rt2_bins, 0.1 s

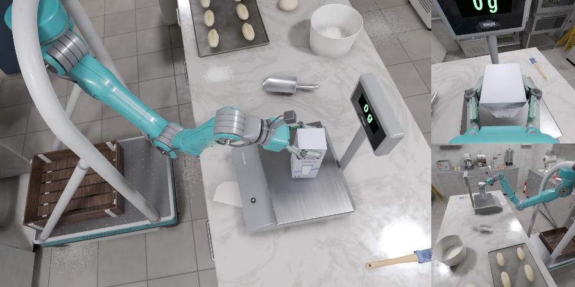R 975 -433 1185, 89 -18 -41, -20 -98 0, 62. Camera 737 -788 1930, -2 48 -88, 98 -15 -10

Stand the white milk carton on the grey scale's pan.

0 128 128 126 128 128 128 104
